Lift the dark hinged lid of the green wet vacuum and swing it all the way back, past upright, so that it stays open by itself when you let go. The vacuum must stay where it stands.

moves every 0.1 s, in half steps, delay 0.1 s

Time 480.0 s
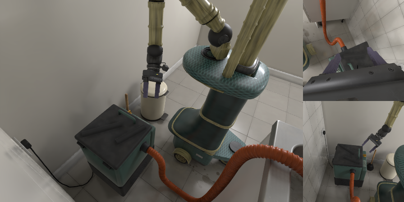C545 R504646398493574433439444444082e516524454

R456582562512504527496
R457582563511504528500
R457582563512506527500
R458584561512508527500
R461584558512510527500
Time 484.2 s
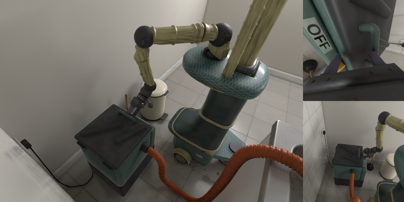C545 R474704416449573455458433439077e495583437

R485428481e508428496
R478414473500500500490e514412491
R471406463e522404484
R467404455499502502490e528404483
R462402451e532406484
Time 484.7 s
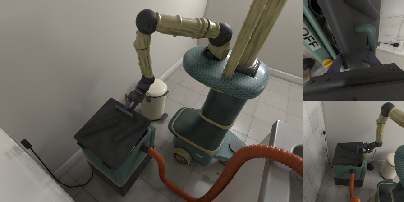C545 R470683410449574456457434438059e500559434

R460402444499500502497e537412485
R460406444
R458408440e543428473
R454412438e546440462
R452416434498500503500e544450465
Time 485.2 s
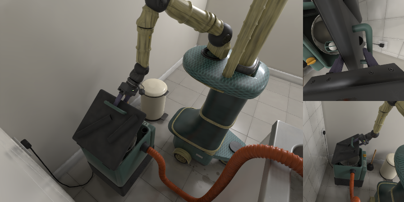C545 R460658396449574456457434438056e511538428

R451422432e536464469
R449428428e528474476
R445436423
R442444421497500500500
R440452417
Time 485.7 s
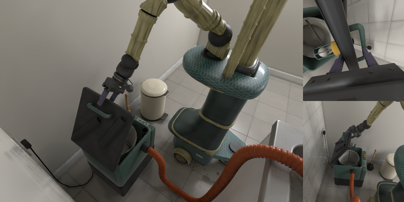C545 R447640377448573456458433439056e517532424

R439462416
R438470413498500503500
R440478414
R441488415
R444494422
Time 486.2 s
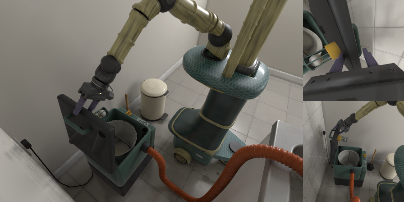C545 R431631353448572455458432440056e509546423

R454498435
R463502449
R475502466
R485502481
R493498490
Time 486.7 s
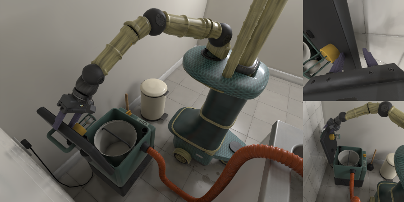C545 R421632340448572455458432440056e505562418

hold
hold
hold
R504494498
R515484507496500502507
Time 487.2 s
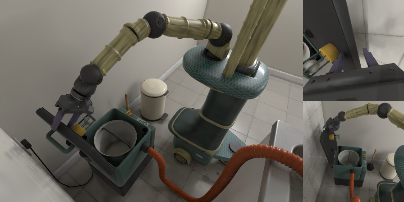C545 R421631340448573455458432439056e505562418

R532466524e522420514
R547448541499500502540e533394520
R560436550499500502539
R563434556500500500525
R560436553
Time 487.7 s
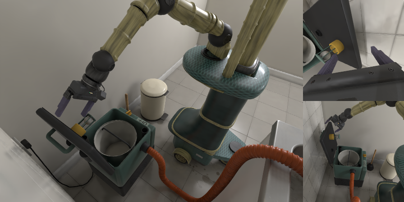C545 R433618350447571454459431441110e514536424

R553444546
R539462532
R524476521
R513490510
hold
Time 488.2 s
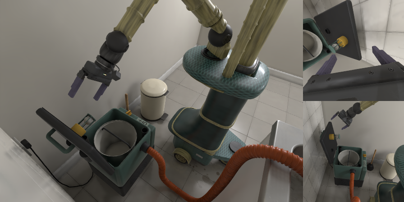C545 R443608358447571454459431440110e522523430

hold
hold
hold
hold
hold
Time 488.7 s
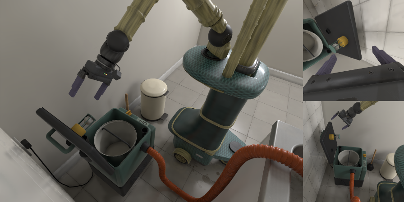C545 R443608358447571454459431440110e522523430

hold
hold
hold
hold
hold
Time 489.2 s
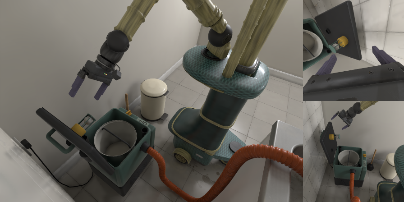C545 R443608358447571454459431440110e522523430

done
